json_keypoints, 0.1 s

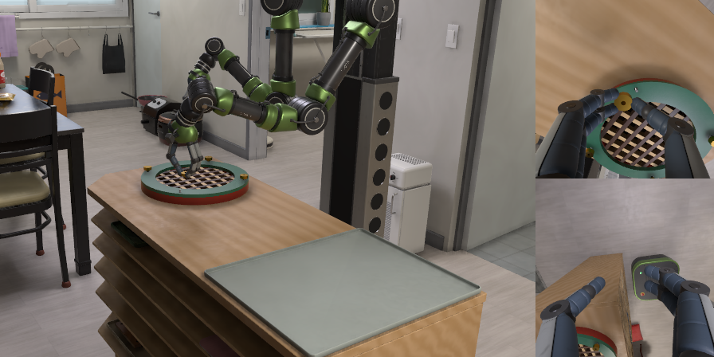R 266 -482 980, 0 0 -100, -100 4 0, 54, tips 0 -36 146, 12 35 146, -12 35 147. L 640 72 945, -2 5 -100, 44 -90 -5, 16, tips 0 17 145, 12 -16 146, -12 -15 146. Base. Camera 1510 1632 1527, -57 -76 -32, -81 59 3
{"right": {"points": [265.8, -482.0, 1100.2, 303.2, -483.4, 980.4, 229.6, -480.3, 980.0], "thumb": [0.0, -36.1, 145.6], "index": [11.5, 34.9, 146.4], "middle": [-11.5, 34.6, 146.8]}, "left": {"points": [642.9, 66.6, 1065.0, 648.1, 56.4, 944.2, 632.4, 88.6, 946.1], "thumb": [0.0, 17.0, 144.6], "index": [11.5, -16.3, 146.2], "middle": [-11.5, -15.5, 146.0]}, "base": [0.0, 0.0, 0.000]}

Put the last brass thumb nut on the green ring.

{"right": {"points": [265.6, -482.0, 1100.2, 303.2, -483.5, 980.4, 229.3, -480.3, 980.0], "thumb": [0.0, -36.0, 145.6], "index": [11.5, 34.4, 146.7], "middle": [-11.5, 34.9, 146.8]}, "left": {"points": [649.9, 44.7, 1066.4, 652.0, 40.4, 946.0, 643.3, 58.9, 947.0], "thumb": [0.0, 5.4, 140.6], "index": [11.5, -5.7, 142.3], "middle": [-11.5, -6.3, 142.9]}, "base": [0.0, -0.1, 0.000]}
